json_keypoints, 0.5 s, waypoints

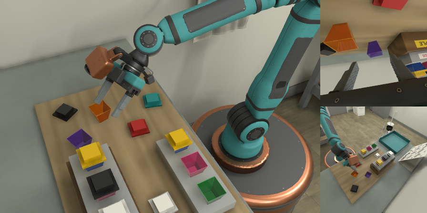R 637 -1 109, 72 28 -64, -36 93 1, 69. Camera 772 639 755, -30 -63 -71, -91 42 1
{"arm": {"points": [551.0, -34.7, 185.0, 653.0, -42.8, 108.3, 621.5, 40.0, 108.8]}}

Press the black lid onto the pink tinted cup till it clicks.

{"arm": {"points": [664.3, -176.7, 150.6, 767.8, -156.7, 78.1, 715.8, -85.0, 77.8]}}
